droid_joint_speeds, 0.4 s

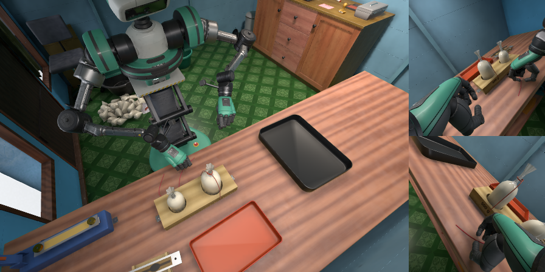R joints 50 47 -65 110 39 -53 38, 488 -84 21, -2 9 -100, 90 44 2, 4, tips 18 33 107, 18 61 108, 6 44 74, -10 40 66, -21 39 59. L joints 42 68 -50 131 41 -45 49, 467 125 142, 16 -28 -95, -91 33 -25, 4, tips 18 -33 107, 18 -61 108, 6 -43 74, -10 -40 66, -21 -39 59. Torso joints 236. Base. Camera 931 -163 796, -55 25 -80, 48 88 -5

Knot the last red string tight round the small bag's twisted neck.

[-0.10, -0.09, -0.02, -0.15, -0.20, 0.15, 0.07, 0.96, 0.000, 0.000, 0.000, 0.000, 0.000, 0.000, 0.000, 0.000, 0.000, 0.000, 0.000, 0.000, 0.000, 0.000, 0.000, 0.00, 0.00, 0.00, 0.00, 0.00, 0.00, 0.00, 0.96, 0.000, 0.000, 0.000, 0.000, 0.000, 0.000, 0.000, 0.000, 0.000, 0.000, 0.000, 0.000, 0.000, 0.000, 0.000, 0.000, 0.000, 0.000, 0.000]
